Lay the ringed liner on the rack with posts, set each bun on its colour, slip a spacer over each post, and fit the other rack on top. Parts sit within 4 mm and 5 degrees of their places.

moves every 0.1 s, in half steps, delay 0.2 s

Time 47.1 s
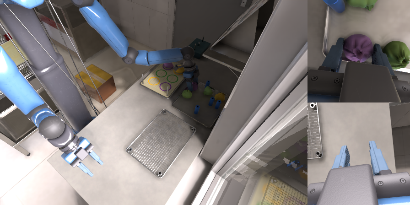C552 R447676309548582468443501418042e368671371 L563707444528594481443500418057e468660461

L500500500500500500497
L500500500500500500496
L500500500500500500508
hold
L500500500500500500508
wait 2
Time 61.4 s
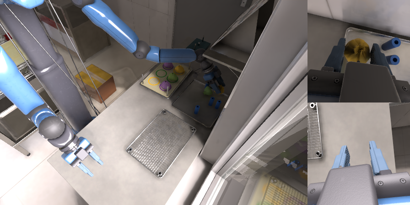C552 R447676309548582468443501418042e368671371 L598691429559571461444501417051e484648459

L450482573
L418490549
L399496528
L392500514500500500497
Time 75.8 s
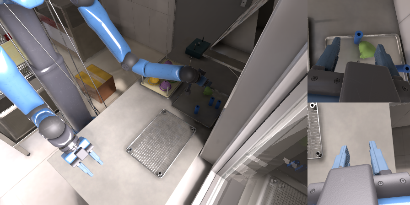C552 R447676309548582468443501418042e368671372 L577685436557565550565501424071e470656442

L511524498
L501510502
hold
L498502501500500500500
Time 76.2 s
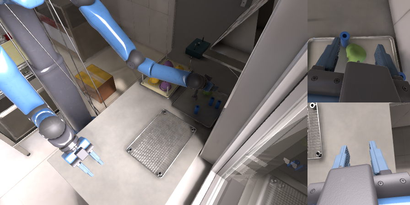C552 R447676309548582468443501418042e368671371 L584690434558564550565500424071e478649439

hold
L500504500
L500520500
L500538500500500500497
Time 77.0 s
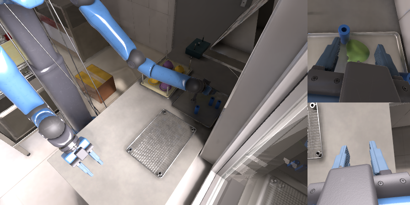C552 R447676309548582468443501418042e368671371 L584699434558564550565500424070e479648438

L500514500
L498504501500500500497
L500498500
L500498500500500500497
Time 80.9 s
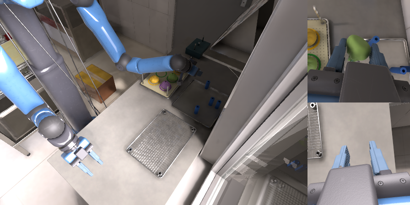C552 R447676309548582468443501418042e368671371 L563677447556569546568494426048e460662449

L484502498467486508500
L483502497467486508500
L484500494466486506500
L485502495466486506500
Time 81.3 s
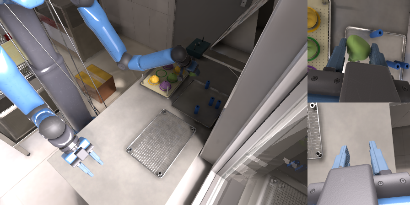C552 R447676309548582468443501418042e368671371 L559678446547582532575482437048e462662451

L484502494465488509500
L484500494465488509500
L484498494467486508500
L484500494467486508500
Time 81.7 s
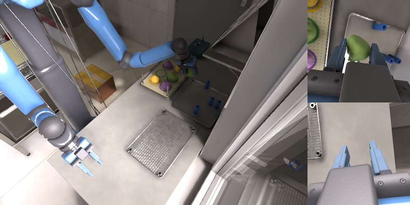C552 R447676309548582468443501418042e368671371 L556679445540591514582471451047e463662455

L483500492467486508500
L483500492466486506500
L485500491466488506500
L486498493467488508500
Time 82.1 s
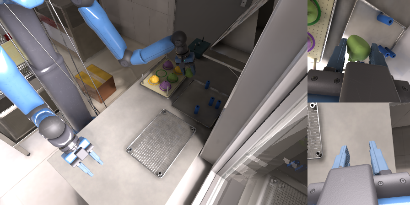C552 R447676309548582468443501418042e368671371 L552678443534594494589465469047e463662458

L486498493467486508500
L485498491467486508500
L483496492467488508500
L483496492466488506500
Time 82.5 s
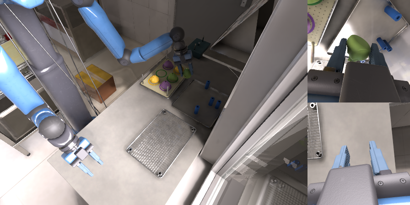C552 R447676309548582468443501418042e368671371 L549678442531591473593464488047e461664462

L485498491466486506500
L487498492467486508500
L489496490467486508500
L489498490467486508500
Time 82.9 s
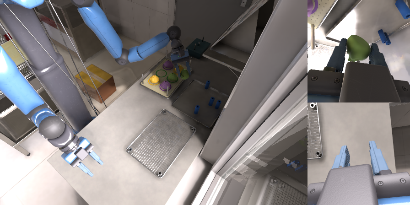C552 R447676309548582468443501418042e368671371 L545678440531583453595469506047e456665465

L490496492466488506500
L492498491466488506500
L495498492466486506500
L496498491467486508500
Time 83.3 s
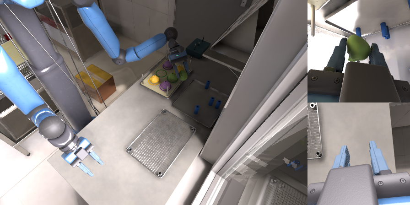C552 R447676309548582468443501418042e368671371 L543677438532570436595478523047e451667467

L499498491467486508500
L499498491466486506500
L504504488468488506500
L528526470481494503500
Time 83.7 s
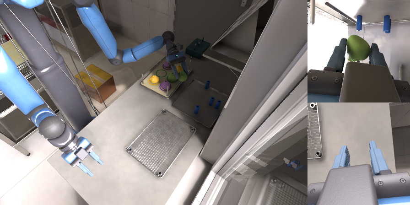C552 R447676309548582468443501418042e368671371 L542677436536554424592491537047e446669468

L555548452494498502500
L568558443
L572560446
L571558448
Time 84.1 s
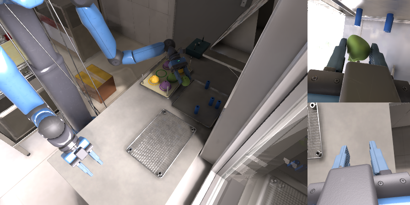C552 R447676309548582468443501418042e368671371 L548682429539542418590500543047e447668467

L565552450
L551540462
L534528475
L516512487
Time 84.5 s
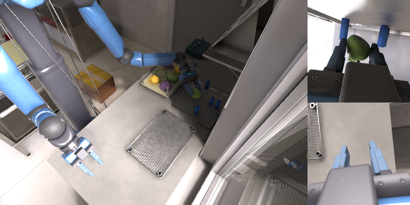C552 R447676309548582468443501418042e368671371 L564695418539543418590501543047e461663465

L504502495
hold
hold
L500510500499500498500
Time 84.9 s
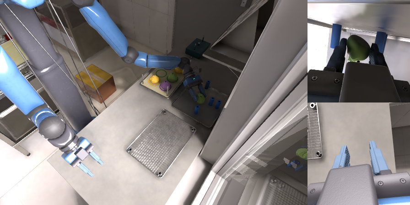C552 R447676309548582468443501418042e368671371 L568699414539543419590500543047e467661464

L500524500
L500524500
L501514502
L499506503
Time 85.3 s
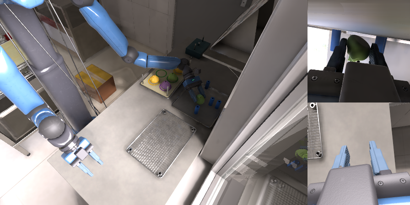C552 R447676309548582468443501418042e368671371 L568702414539542418590500543047e467660464

L498502501500500500531
hold
hold
hold
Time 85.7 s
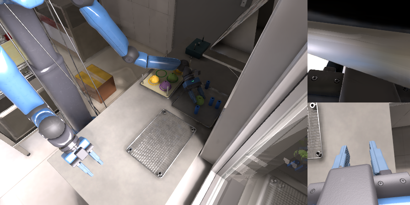C552 R447676309548582468443501418042e368671371 L568704414539542418590499543047e468660464

hold
hold
hold
hold
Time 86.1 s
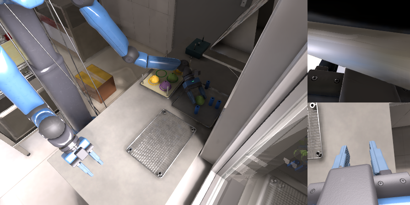C552 R447676309548582468443501418042e368671371 L568704414539542418590500543071e468660464

hold
L500500500
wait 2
L500472500
L498442501
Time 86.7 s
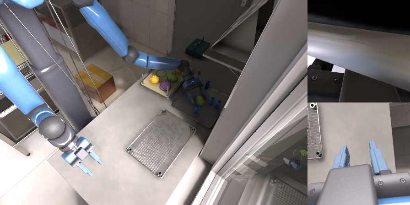C552 R447676309548582468443501418042e368671371 L568704414539542418590500543078e468660464

L487424509
L474424515500502500490
L474452515512508497500
L482486512524518494500
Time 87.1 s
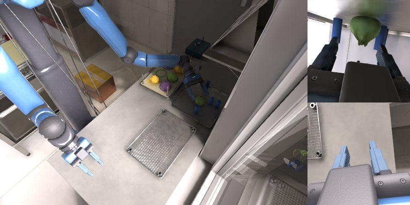C552 R447676309548582468443501418042e368671371 L567694415539542418590499543078e465662464

L487502509529522493500
L487504509529522493500
L485506510531522492500
L483504511531522492500
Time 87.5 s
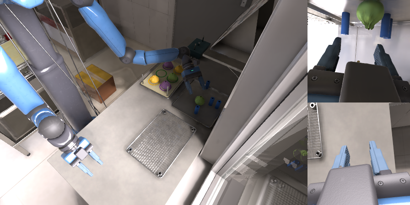C552 R447676309548582468443501418042e368671371 L563688418533553422594490532068e464662464

L482502512531522492500
L480502513532522494500
L481502515532524494500
L484504515531524492500
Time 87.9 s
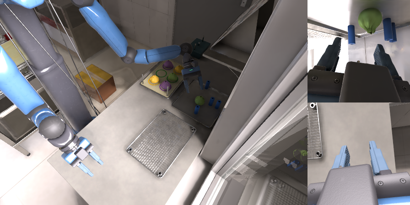C552 R447676309548582468443501418042e368671371 L559689420524569431597479513068e466661463

L483504514531522492500
L481502515531522492500
L480502518529522493500
L480502518530522495500
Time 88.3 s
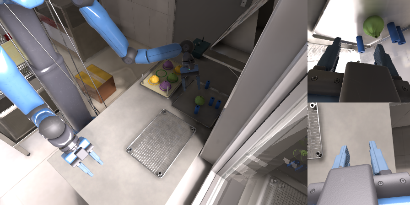C552 R447676309548582468443501418042e368671371 L555690423518582446596473490068e467660461

L480502518532522494500
L484502515531522492500
L485504514531522492500
L487502513531522492500
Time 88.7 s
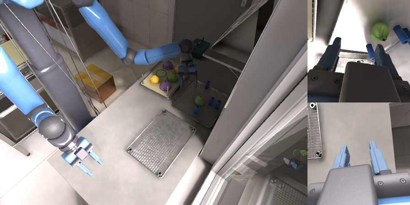C552 R447676309548582468443501418042e368671371 L551690427515592463590473467068e467660459

L490500514531520492500
L492500513531522492500
L493502512532522494500
L495500511532522494500
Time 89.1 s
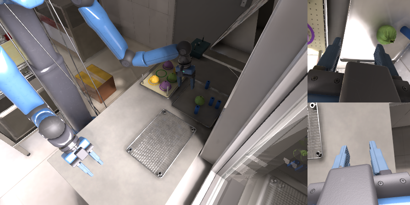C552 R447676309548582468443501418042e368671371 L548691430516597483582477447068e465661456

L496498508531522492500
L497498507531522492500
L500498507531522492500
L506498501529520493500
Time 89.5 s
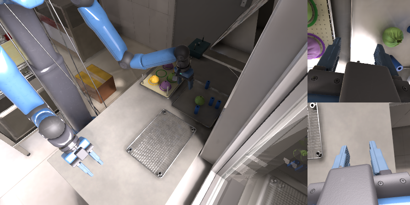C552 R447676309548582468443501418042e368671371 L547691433521598503570488430068e463662453

L532500476518512495500
L564502451508506497500
L582504439
L582504439
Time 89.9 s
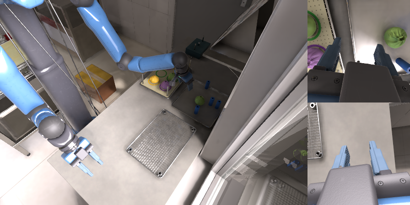C552 R447676309548582468443501418042e368671371 L550691431527594519559499419068e464661449

L565500450
L542498465
L520498482
hold
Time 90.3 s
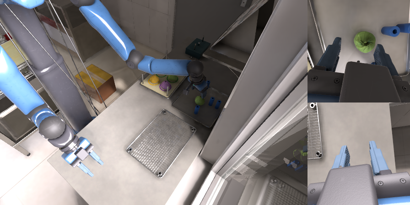C552 R447676309548582468443501418042e368671371 L567691419527594520558501419068e478649440

hold
hold
hold
hold
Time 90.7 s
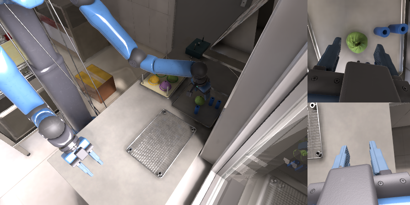C552 R447676309548582468443501418042e368671371 L569691417528594520558500419068e481646438

hold
L501500502
hold
hold
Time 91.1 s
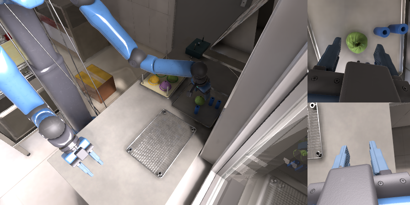C552 R447676309548582468443501418042e368671371 L569691417528594520558500419068e481647438

hold
L499522498
L499544498502500499497
L499556498
L499556498500500500500
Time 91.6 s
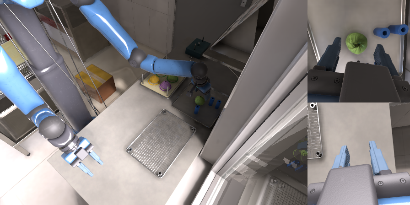C552 R447676309548582468443501418042e368671371 L569693417528594520558500419068e481647438

L500544500500500500497
L500530500
L500514500500500500497
hold
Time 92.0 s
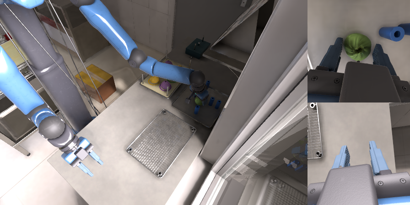C552 R447676309548582468443501418042e368671371 L569705417528594521558501419062e480647438

L500498500500500500497
hold
L500500500500500500497
hold
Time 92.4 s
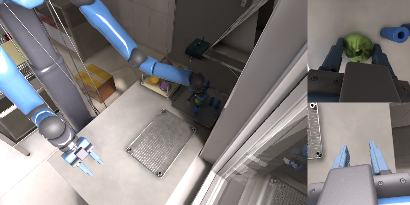C552 R447676309548582468443501418042e368671371 L569707417528594521558501419057e481646438

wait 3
L498500501500500500497
L498500501500500500496
L500500500498500501508
hold
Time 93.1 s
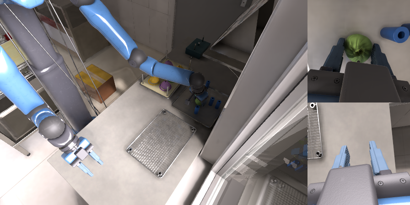C552 R447676309548582468443501418042e368671371 L569707417528594521558501419054e481646438

L500500500500500500508
hold
hold
hold
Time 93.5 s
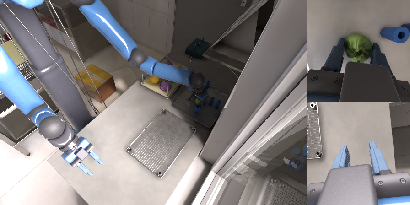C552 R447676309548582468443501418042e368671371 L569707417527594521558501419053e481646438

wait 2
L497474502
L491446508500500500508
L478426524
L460422541500500500500
L445434558
